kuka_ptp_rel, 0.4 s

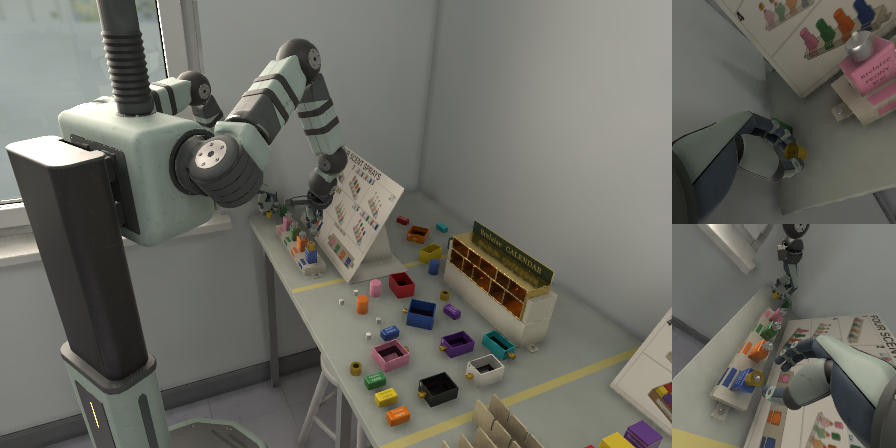R joints 127 -9 -11 122 -40 21 -46, 445 -116 131, 0 0 -100, 71 70 0, 31, tips 13 18 104, 20 62 105, 5 61 105, -8 34 55. L joints 105 2 -4 83 -14 14 -16, 593 189 39, 0 -1 -100, -97 26 0, 18, tips 13 -22 105, 20 -53 106, 5 -53 105, -8 -35 50. Torso joints 817. Base. Camera -420 -781 708, 74 50 -46, 57 -82 2

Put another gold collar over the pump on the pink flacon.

R: PTP_REL {A1 10.98, A2 1.67, A3 -6.88, A4 8.07, A5 1.39, A6 -0.84, A7 9.07}
R: GRIP(32.5)
R: SET_middle({middle_x 0.0, middle_y 1.2, middle_z 0.0})
L: PTP_REL {A1 10.44, A2 -4.37, A3 2.02, A4 8.97, A5 -0.58, A6 -1.71, A7 -1.18}
L: GRIP(3.5)
L: SET_thumb({thumb_x -0.1, thumb_y -4.3, thumb_z -1.1})
L: SET_index({index_x -0.3, index_y 0.9, index_z -0.7})
L: SET_middle({middle_x 0.0, middle_y 1.7, middle_z 0.2})
L: SET_ring({ring_x 0.0, ring_y 1.0, ring_z 1.3})
